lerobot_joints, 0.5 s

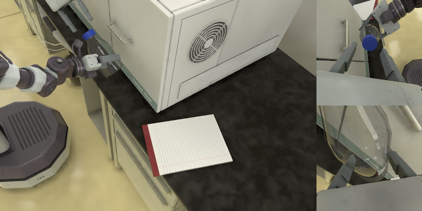R joints 14 115 -64 139 33 -22 -151, 449 -410 800, 92 12 -37, 37 -55 75, 81. L joints 128 -5 -101 104 -29 -3 -88, 403 -295 910, 21 -73 -65, -78 27 -56, 66. Torso joints 611. Camera 112 -1113 1562, 39 46 -80, 82 -57 8
{"right_j1.pos": 14.3, "right_j2.pos": 114.6, "right_j3.pos": -63.6, "right_j4.pos": 139.3, "right_j5.pos": 33.0, "right_j6.pos": -21.6, "right_j7.pos": -151.3, "right_grip.pos": 78, "left_j1.pos": 127.6, "left_j2.pos": -5.5, "left_j3.pos": -100.6, "left_j4.pos": 104.0, "left_j5.pos": -29.3, "left_j6.pos": -3.3, "left_j7.pos": -88.3, "left_grip.pos": 63, "t1.pos": 610.9}

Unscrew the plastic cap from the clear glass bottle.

{"right_j1.pos": 14.3, "right_j2.pos": 114.7, "right_j3.pos": -63.6, "right_j4.pos": 139.4, "right_j5.pos": 33.1, "right_j6.pos": -21.6, "right_j7.pos": -151.2, "right_grip.pos": 69, "left_j1.pos": 125.4, "left_j2.pos": -10.5, "left_j3.pos": -103.1, "left_j4.pos": 99.1, "left_j5.pos": -27.2, "left_j6.pos": -4.6, "left_j7.pos": -89.6, "left_grip.pos": 63, "t1.pos": 610.8}
